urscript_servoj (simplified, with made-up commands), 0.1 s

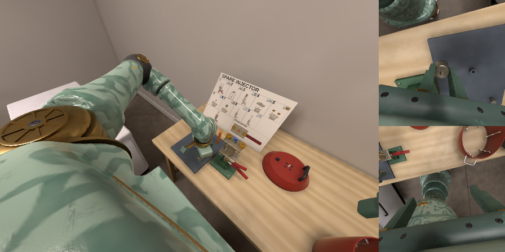R joints 145 42 -105 129 161 -101 111, 306 -149 430, 0 0 -100, 0 -100 0, 110. L joints 93 49 -125 119 87 -69 71, 361 227 74, 0 -1 -100, 44 90 -1, 26. Torso joints 348. Base. Camera 118 56 622, 47 47 -75, 71 -70 0
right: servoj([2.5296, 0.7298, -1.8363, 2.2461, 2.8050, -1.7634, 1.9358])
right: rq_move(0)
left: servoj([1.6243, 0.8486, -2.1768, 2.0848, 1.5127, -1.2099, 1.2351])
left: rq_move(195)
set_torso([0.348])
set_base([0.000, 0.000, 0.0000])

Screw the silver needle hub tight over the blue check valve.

right: servoj([2.5287, 0.7295, -1.8366, 2.2464, 2.8037, -1.7626, 1.9357])
left: servoj([1.7952, 0.9035, -2.1668, 2.1952, 1.6918, -1.3158, 1.2406])
left: rq_move(207)
set_base([0.000, 0.000, 0.0002])
